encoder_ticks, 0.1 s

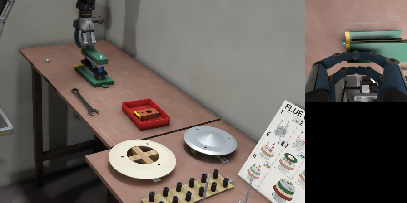R joints -20 26 98 1 57 110, 822 189 979, 0 1 -100, -1 -100 -1, 13, tips 19 -15 130, 18 14 131, -18 6 127, -18 -7 127. Torso joints 359. Camera 25 -1435 1650, 54 71 -45, 83 -55 10
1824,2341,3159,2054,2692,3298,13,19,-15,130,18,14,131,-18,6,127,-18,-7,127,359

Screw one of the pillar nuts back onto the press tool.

1815,2349,3146,2054,2694,3630,0,19,-10,127,18,5,127,-18,5,127,-18,-6,127,359
